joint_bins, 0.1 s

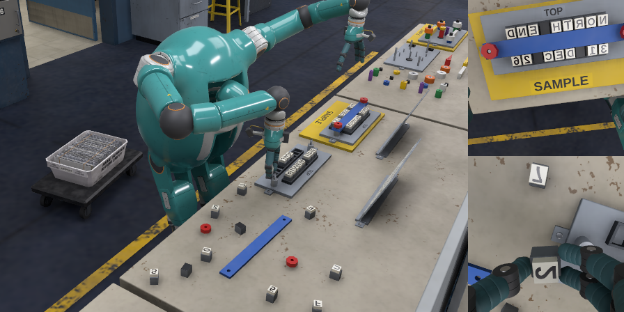R joints 89 51 -66 109 90 -93 -47, 428 -107 101, 0 0 -100, -54 84 0, 21, tips 0 -20 145, 12 18 147, -12 19 147. L joints -25 93 62 106 -76 114 -73, 276 517 248, 1 0 -100, 3 -100 0, 126, tips 0 75 145, 12 -74 147, -12 -74 147. Torso joints 470. Base. Camera 1284 -1199 954, -58 63 -51, 72 70 4

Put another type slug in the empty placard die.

129 122 128 129 128 127 104 13 128 128 128 128 128 128 128 128 128 128 128 128 128 128 128 128 255 128 128 128 128 128 128 128 128 128 128 128 128 128
